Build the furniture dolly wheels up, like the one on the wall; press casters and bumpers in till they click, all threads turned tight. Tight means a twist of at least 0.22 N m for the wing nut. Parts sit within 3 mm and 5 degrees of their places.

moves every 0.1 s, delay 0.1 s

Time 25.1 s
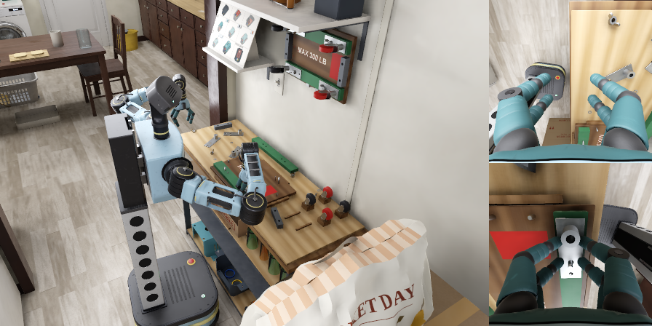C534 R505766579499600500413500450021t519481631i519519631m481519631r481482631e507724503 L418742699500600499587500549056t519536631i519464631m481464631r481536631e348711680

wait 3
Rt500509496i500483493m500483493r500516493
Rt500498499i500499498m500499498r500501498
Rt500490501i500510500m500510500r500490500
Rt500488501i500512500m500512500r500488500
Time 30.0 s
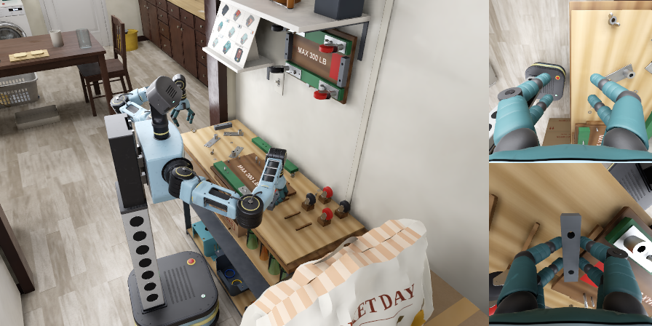C534 R532763566500600500413500549016t519484630i519517631m481517631r481484630e505719496 L418742699500600500587500549056t519536631i519464631m481464631r481536631e348711680

R494502531500539500500
R496505519500525500500i500449451
R498506508
R499506503501505500500
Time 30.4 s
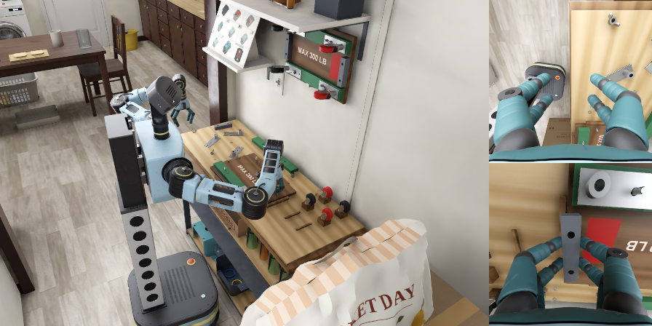C534 R530763578500600499446500584016t519484630i519517631m481517631r481484630e508720506 L418742700500600500587500549056t519536631i519464631m481464631r481536631e348711680

R499504500
hold
hold
hold
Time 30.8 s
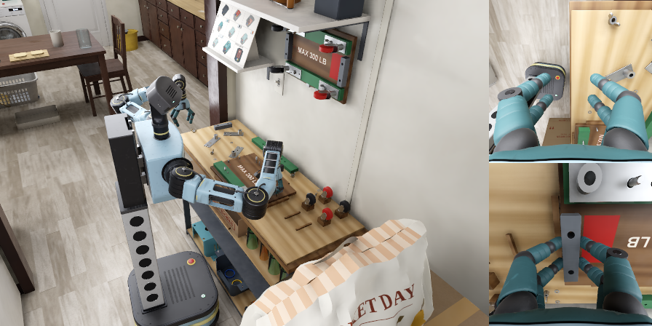C534 R530764579500600500450500587016t519484630i519517631m481517631r481484630e509721507 L418742699500600499587500549056t519536631i519464631m481464631r481536631e348711680

hold
R500501499501500500500
R500502499
R501504499502500500500
R501504498
R500505498
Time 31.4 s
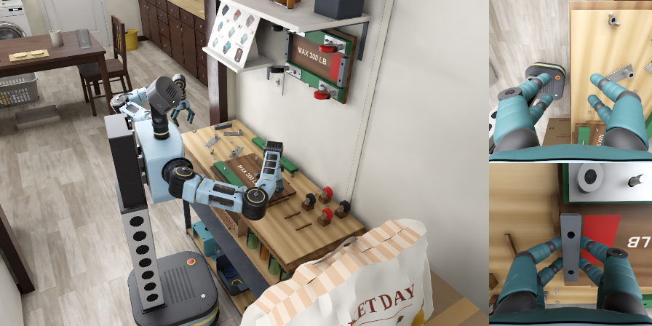C534 R530765579500600501450499586016t519484630i519517631m481517631r481484630e508721506 L418742699500600499587500549056t519536631i519464631m481464631r481536631e348711680

R500505499501500501500
R499506499
R499506499
R499506499
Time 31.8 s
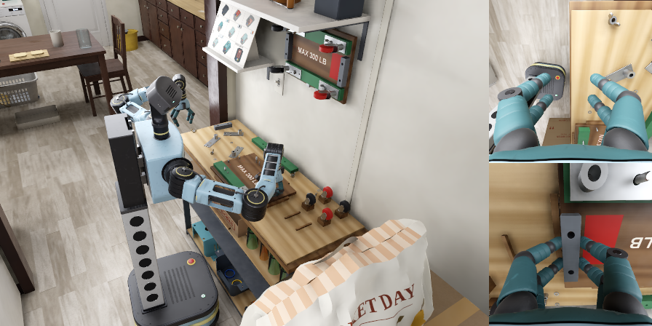C534 R531767579499600502450498586016t519484630i519517631m481517631r481484630e508722506 L418742699500600499587500549056t519536631i519464631m481464631r481536631e348711680

R499506499
R500506499
R500506499
Rt500535477m500450451
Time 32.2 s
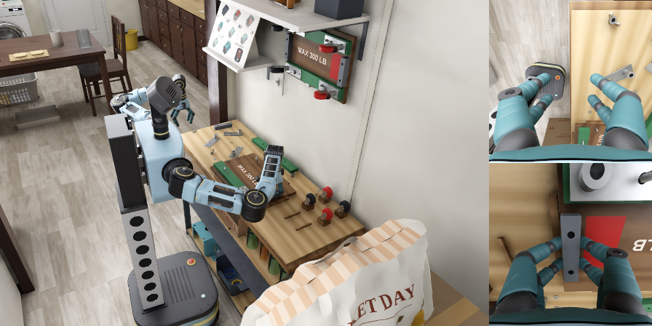C534 R531769579499600502450497586016t519484630i519517631m481517631r481484630e508723506 L418742699500600499587500549056t519536631i519464631m481464631r481536631e348711680

hold
hold
R499504499
R499507499
R499509499
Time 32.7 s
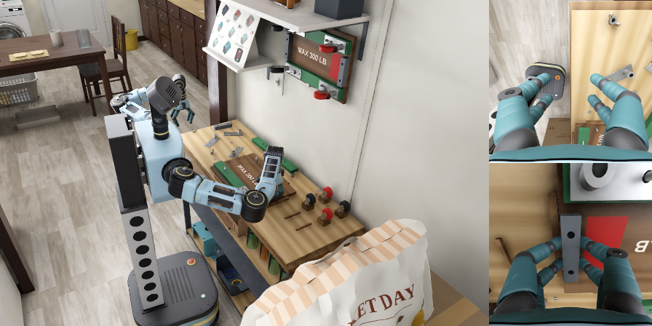C534 R531770579499600502450497586016t519484630i519517631m481517631r481484630e508723506 L418742699500600499587500549056t519536631i519464631m481464631r481536631e348711680

R500512499
R500512499i500449450m500450451r500550454
R500511499t500537474i500449451m500450452r500550452
R500506499
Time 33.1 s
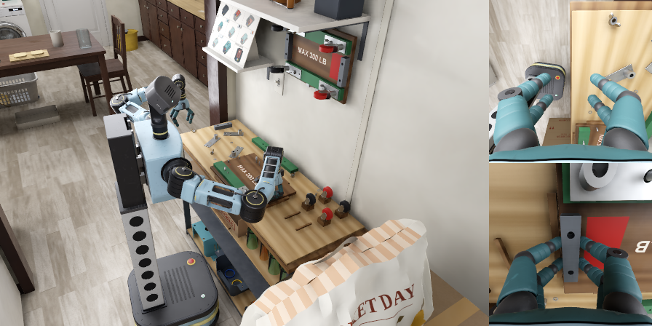C534 R531770579499600503450497586016t519484630i519516631m481516631r481484630e508723506 L418742699500600499587500549056t519536631i519464631m481464631r481536631e348711680

R500501499t500537473i500449450m500449450r500550450
R500498499
R500497499
R499496499
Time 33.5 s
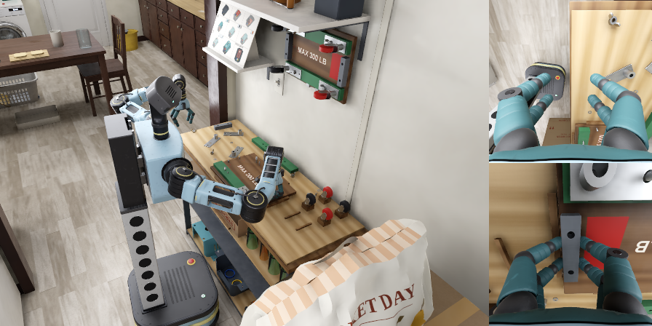C534 R531770579499600502450497586016t519484630i519517631m481517631r481484630e508723506 L418743700500600499587500549056t519536631i519464631m481464631r481536631e348711680

hold
hold
R499498499 L509503509500509500500t500494500i500506500m500506500r500494500e507492508
R500499499t500530482i500455466m500456466r500544466 L520508520500520500500t500496500i500507500m500507500r500493500e515489517
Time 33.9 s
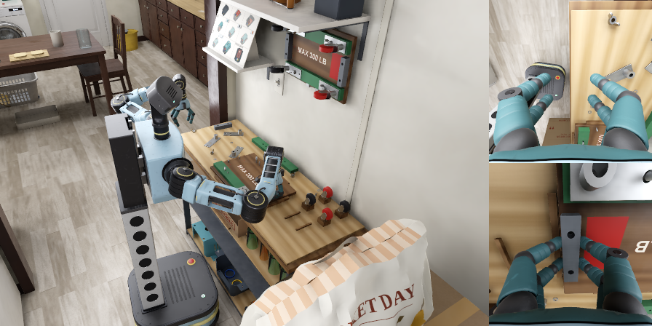C534 R531770579499600502450497586016t519484630i519517631m481517631r481484630e508723505 L419742700500600499587500549055t519536631i519464631m481464631r481536631e348711680

Rt500511495i500482492m500482492r500518492 L534514534500533500500t500480496i500531492m500531492r500469492
Rt500499500i500501500m500501500r500499500 L544519544501543499500t500495500i500505500m500505500r500495500
Rt500497500i500503500m500503500r500497500 L550522550501549499500t500497501i500501501m500501501r500499501
R499500499t500495500i500504500m500504500r500495500 L553523552501551499500
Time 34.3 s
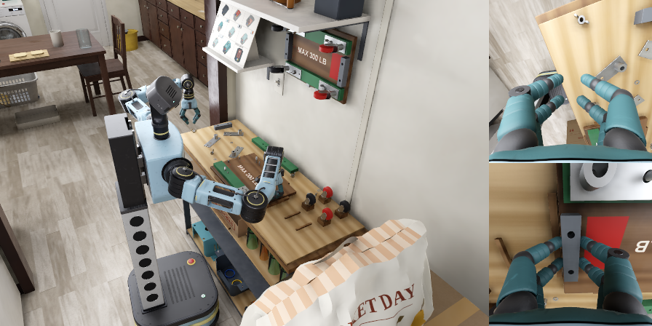C534 R531770579499600502450497586020t519482630i519519631m481519631r481482631e508723505 L429747710500600499599501515026t519523630i519481629m481481629r481519629e356708688

Rt500493501i500506500m500506500r500493500 L553523552502552499500
L553523552502552499500
Rt500497501 L553523552502552499500
Ri500501500 L553522552502552499500
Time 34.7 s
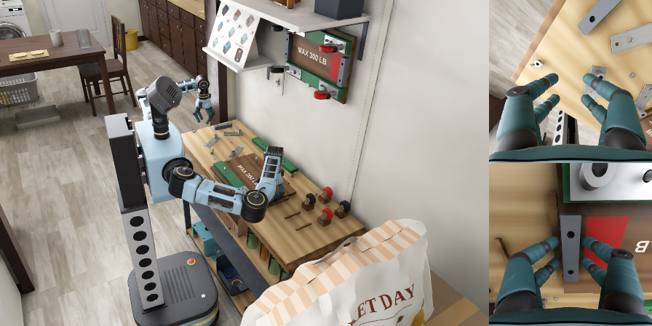C534 R531770579499600502450497586032t519476631i519524631m481524631r481476631e508723505 L447754727499600498591500459034t519525631i519475631m481475631r481525631e374709698

L551522550502550499500
R500500499 L548520546502546498500e567508509
L538516536502537499500
R500498499 L528510526502528499500
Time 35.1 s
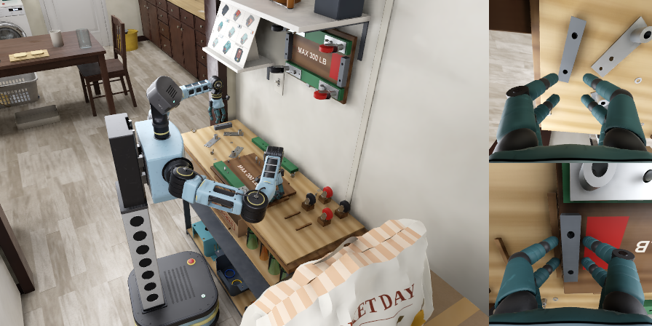C534 R531770579499600502450497586033t519475631i519525631m481525631r481475631e508723505 L463762743500600498557499418034t519525631i519475631m481475631r481525631e396714704

R499491499 L516505515502517499500
R499483498
R498478497 L502500502
R497477493
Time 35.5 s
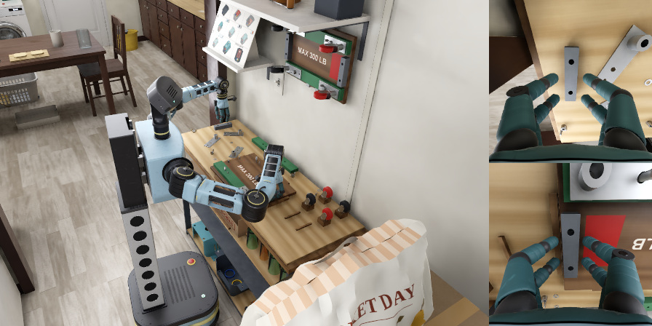C534 R531767579499600502450497586033t519475631i519525631m481525631r481475631e508723505 L469764749500600499541499409034t519525631i519475631m481475631r481525631e407714703

R491477475
R485477455
R478478436500500499500
R475479426
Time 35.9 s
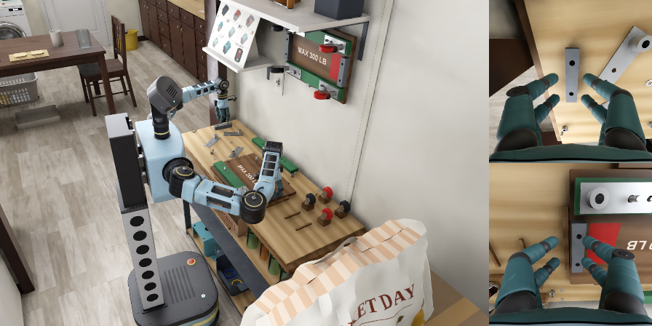C534 R528760571499600503450497586033t519475631i519525631m481525631r481475631e506720500 L469764749500600499540499408034t519525631i519475631m481475631r481525631e407714703

R473481421499500500500
R473482421
R473483421498500501500
R473483421
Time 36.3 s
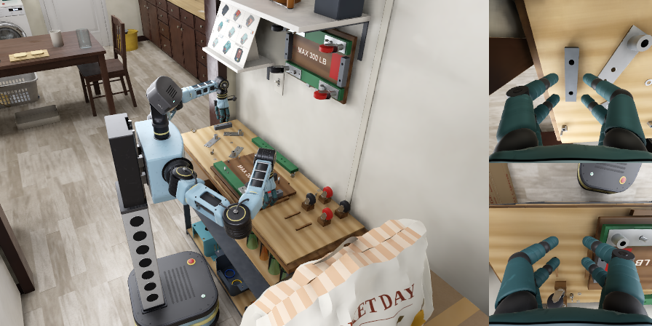C534 R520754547501600503450498586033t519475631i519525631m481525631r481475631e493716479 L469764749500600500540499409034t519525631i519475631m481475631r481525631e407714703

R472483420
R472484420498500501500
R472484420e415483469
R472484421498500500500e414488479
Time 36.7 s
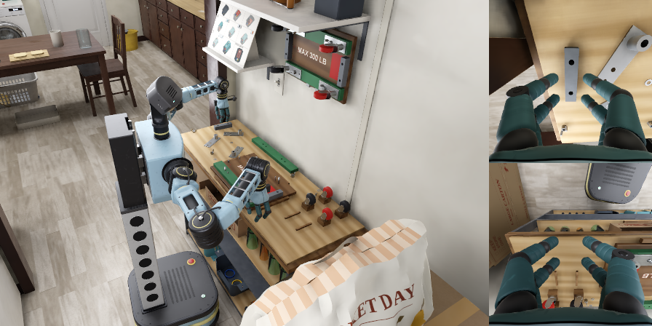C534 R511748522501600502450499586033t519475631i519525631m481525631r481475631e469709462 L469764749500600500540499409034t519525631i519475631m481475631r481525631e407714703

R473485424e419495488
R475487430
R479490443
R484492458e461491504
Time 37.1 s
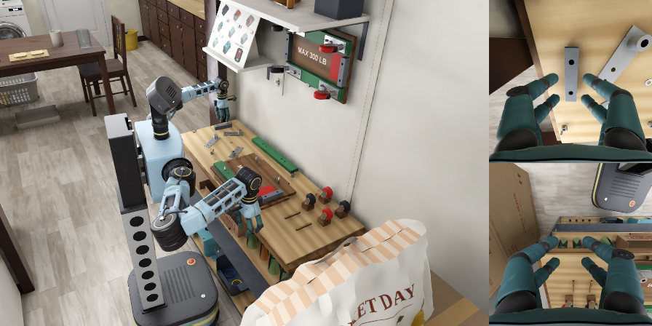C534 R503744498501600501450500586033t519475631i519525631m481525631r481475631e443706456 L469764749500600500540500409034t519525631i519475631m481475631r481525631e407714703

R491495474e475490503
hold
hold
hold
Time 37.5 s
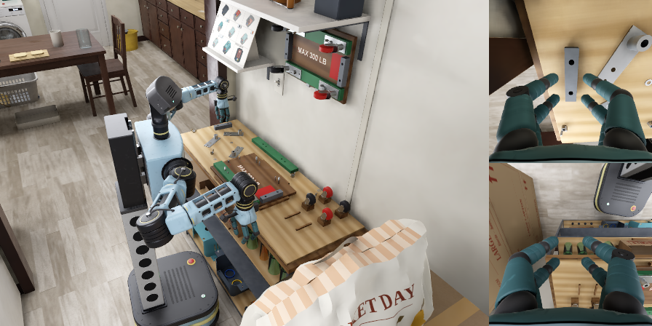C534 R500742490501600501450500586033t519475631i519525631m481525631r481475631e432704457 L469764749500600500540500409034t519525631i519475631m481475631r481525631e407714703

R499500499
hold
L500507500
L501521499501501500500
L501530499
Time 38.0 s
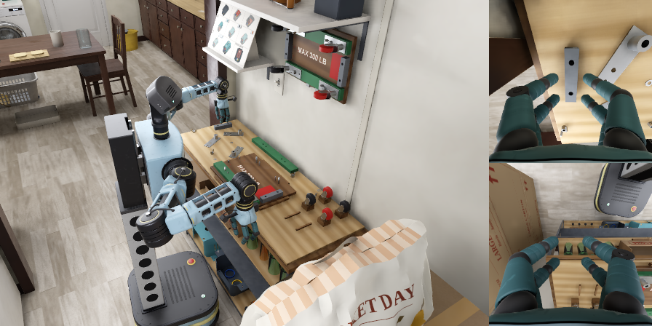C534 R500742490501600500450500586033t519475631i519525631m481525631r481475631e432703458 L469765749500600500540500409034t519525631i519475631m481475631r481525631e407714703

L500530499
L500521499500500500500t500489500i500511500m500511500r500489500
L499512499t500488497i500518495m500518495r500483495
Lt500496500i500504500m500504500r500496500
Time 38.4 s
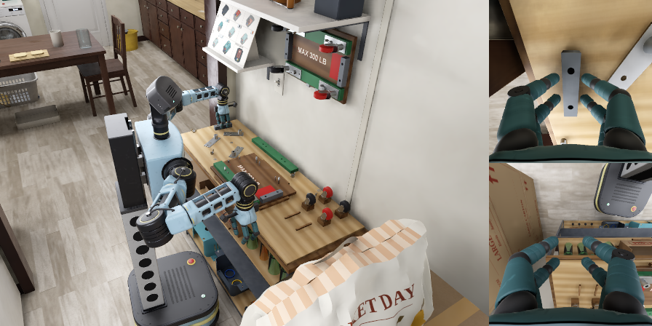C534 R500742490500600500450500586033t519475631i519525631m481525631r481475631e432703458 L469774749500600500540500408025t519520631i519479631m481479631r481521631e407717703

L499501500t500494499i500508498m500508498r500493498
Lt500476489i500533482m500533482r500467482
Lt500462475i500550458m500550458r500450458
Lt500459468i500552446m500552446r500448447
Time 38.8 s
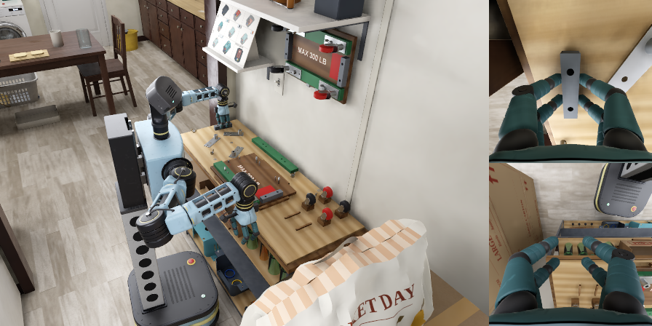C534 R500742490501600500450500586033t519475631i519525631m481525631r481475631e432703458 L469774749500600500540500408017t519516630i519483631m481483631r481517630e408717703

Lt500462471i500552448m500551448r500449450
L499497500t500463473i500551449m500551449r500450452
L499491499i500552448r500450451
L500486496t499463472i500552447m500551447r500450450
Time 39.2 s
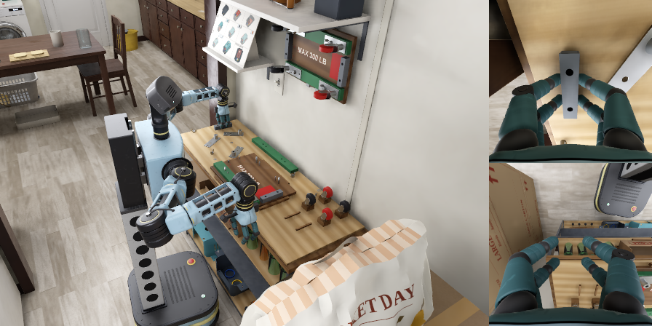C534 R500742490500600500450500586033t519475631i519525631m481525631r481475631e432703458 L469774749500600500540500408016t519515629i519483631m481483631r481516630e408717703

L501482490
L504481475500499500500
L509480454
L512482436500498500500t501462471i500552445m500552445r500450448
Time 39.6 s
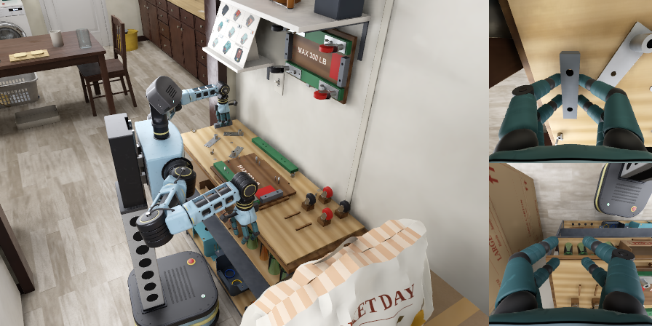C534 R500742490500600500450500586033t519475631i519525631m481525631r481475631e432703458 L470769745500600501540501408016t518515629i519483630m481483631r481516630e406716703

L514485424500497500500
L514490420499497500500
L515493419499497500500
L515495418499497500500t499462471i500552444m500552444r500449447
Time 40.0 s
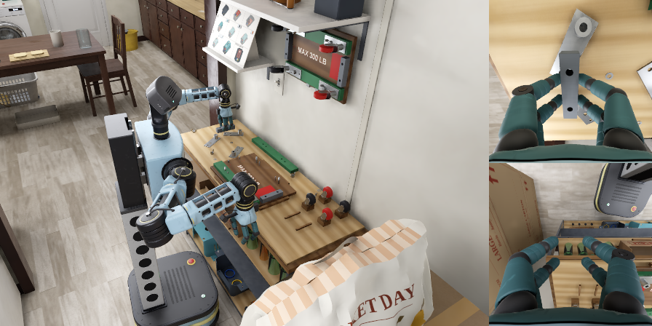C534 R500742490500600500450500586033t519475631i519525631m481525631r481475631e432703458 L475765721500600502543501410016t519515629i519483631m481483631r481516630e400715704

L515497418499497500500
L515498418
L515500418498497500500e527503498
L515500418e532503497
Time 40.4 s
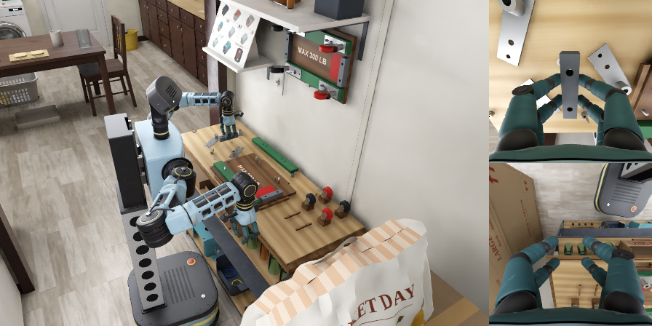C534 R500742490500600500450500586033t519475631i519525631m481525631r481475631e432703458 L479764696500600502545501411016t518515629i519483630m481483631r481516630e403715704

L515501418498497500500e537504495
L515502420499497500500e543505492
L514502424
L512502436499498500500
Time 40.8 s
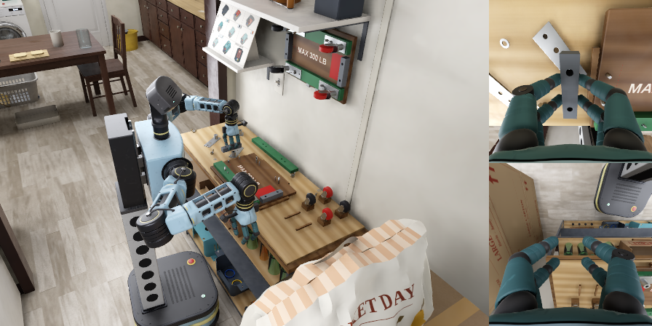C534 R500742490500600500450500586033t519475631i519525631m481525631r481475631e432703458 L484764670500600501548501412016t518515629i519483630m481483631r481516630e414717702

L508502455
L504501474499499500500
hold
L499500496
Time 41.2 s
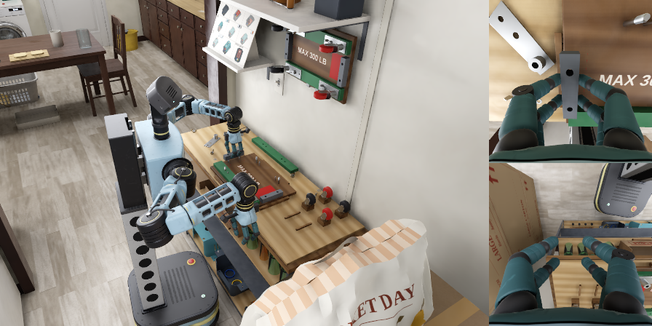C534 R500742490500600500450500586033t519475631i519525631m481525631r481475631e432703458 L487765655500600501550501413016t518515629i519483630m481483631r481516630e425718699

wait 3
L499500500
L500501500502501501500
L501503500502501502500
L501505500
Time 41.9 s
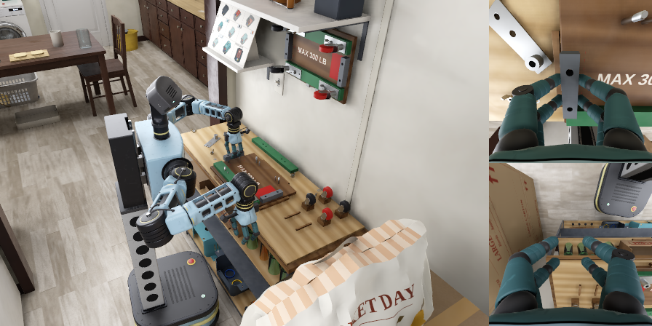C534 R500742490500600500450500586033t519475631i519525631m481525631r481475631e432703458 L487765655500600501550501413016t518515629i519483630m481483631r481516630e425718698

L500506500t501462472i500552443m500552443
L499506501
L499506501
L499506501
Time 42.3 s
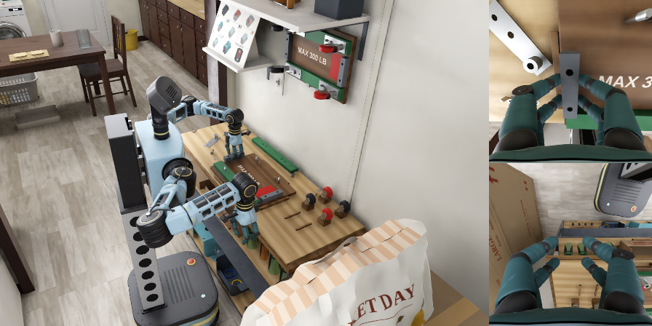C534 R500742490500600500450500586033t519475631i519525631m481525631r481475631e432703458 L488767655498600502549503413016t519515629i519483630m481483630r481516630e427719698

L499506500
L499506500
L499504500
hold
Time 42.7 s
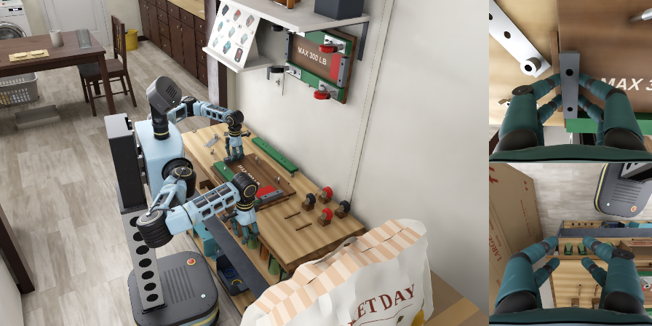C534 R500742490500600500450500586033t519475631i519525631m481525631r481475631e432703458 L488769655498600502549503413016t519515629i519483630m481484630r481516630e427720698

hold
L499500500
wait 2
L499503500
L499506500
L499509500
L499512500
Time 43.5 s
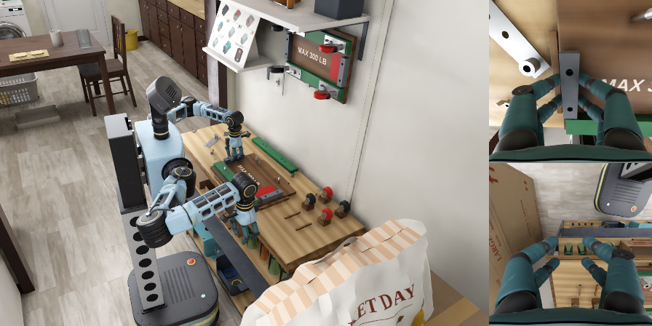C534 R500742490501600500450500586033t519475631i519525631m481525631r481475631e432703458 L488770655498600502549503413016t519515629i519483630m481484630r481516630e427720698

Lt499462473
Lt499461470i500552445m500552445
L500506501
L499501500
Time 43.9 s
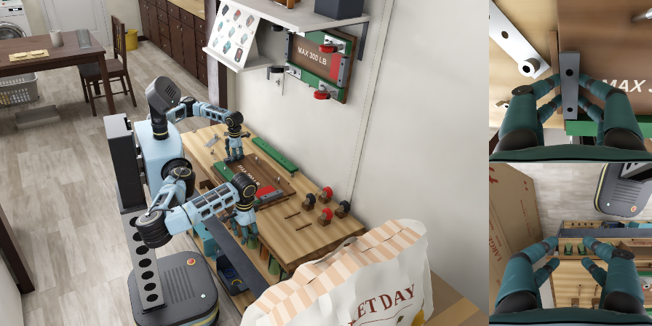C534 R499742489501600501450500586033t519475631i519525631m481525631r481475631e432703458 L488770655499600502549503413016t519515629i519483630m481483630r481516630e427720698

L499498500
L499496500
hold
hold
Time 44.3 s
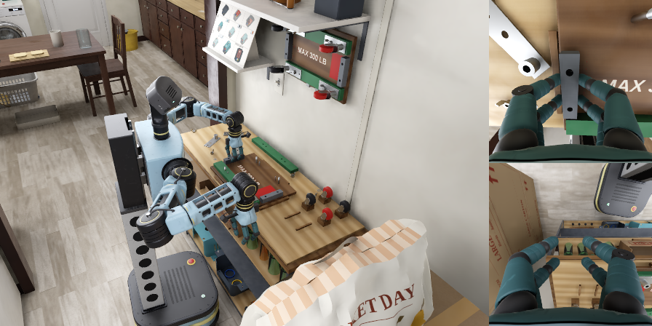C534 R500742490500600500450500586033t519475631i519525631m481525631r481475631e432703458 L488770655498600502549503413016t519515629i519483630m481483630r481516630e427720698

hold
L499498500
L499499500t500468480i500546463m500546463r500455464
L499500500t500488495i500520492m500519492r500481492
Lt500501500i500499500m500499500r500501500
Lt500503500i500497500m500497500r500503500
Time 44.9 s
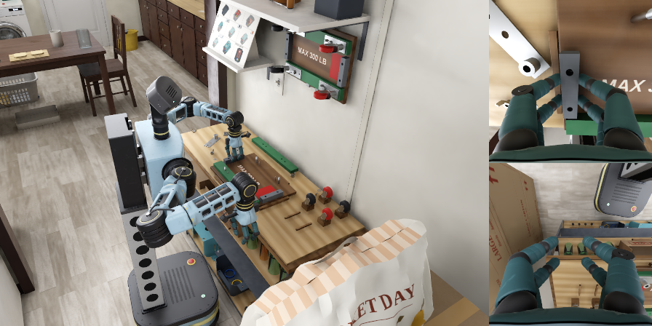C534 R500742490500600500450500586033t519475631i519525631m481525631r481475631e432703458 L488770655498600502549503413018t519516629i519482631m481483631r481517630e427720698

Lt500505500i500496500m500496500r500505500
Lt500506501i500495500m500494500r500506500
Lt500506501i500495500r500506501
Li500497500r500504501
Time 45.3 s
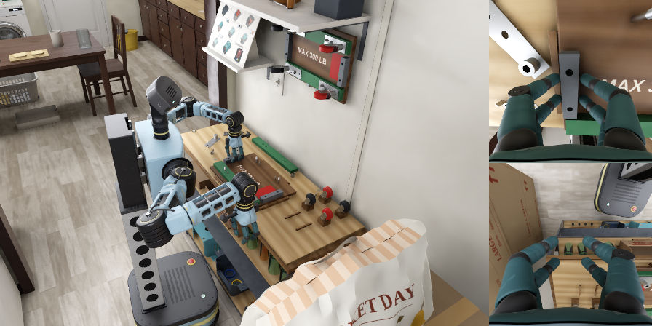C534 R500742490500600500450500586033t519475631i519525631m481525631r481475631e432703458 L488770655498600502549503413029t519522630i519477631m481477631r481522630e427720698

L499498500
L499490500
L499482501t500505500i500495500m500495500r500505500
L497477503500499500500r500505500
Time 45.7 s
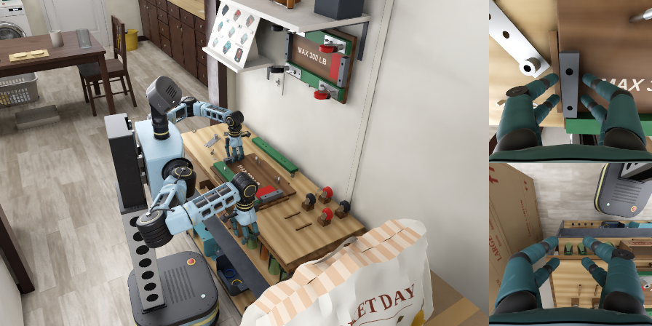C534 R500742490500600500450500586033t519475631i519525631m481525631r481475631e432703458 L488769655498600502549503413034t519525631i519475631m481475631r481525631e427720698

L493479509500497500500
L482485529499491500500
L470492551499485500500
L459498569499481499500
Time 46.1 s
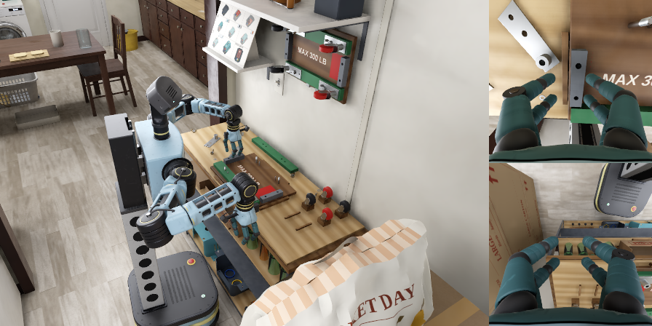C534 R500742489500600500450500586033t519475631i519525631m481525631r481475631e432703458 L485762659498600502554502416043t519529631i519470631m481470631r481529631e424718699

L454502577499479499500
L452505579500478499500
L453506578500477500500
L455507575500478500500
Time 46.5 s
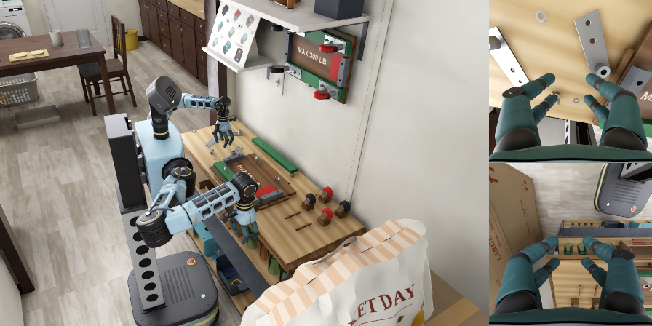C534 R500742490500600500450500586033t519475631i519525631m481525631r481475631e432703458 L471763684500600500572500430043t519529631i519470631m481470631r481529631e401715704

L458507570500479500500
L466506557501484499500
L474505542501488500500
L485503524501493500500
